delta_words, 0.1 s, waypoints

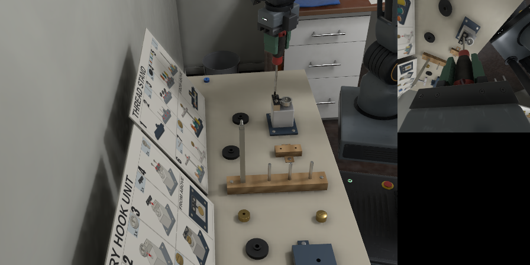R 160 553 1012, -2 100 -2, 78 3 63, 32. Base. Camera 807, -5 63 77, 100 8 0

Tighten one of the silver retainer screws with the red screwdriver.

R left 1 down 5 cw 1 close 10 B500500500
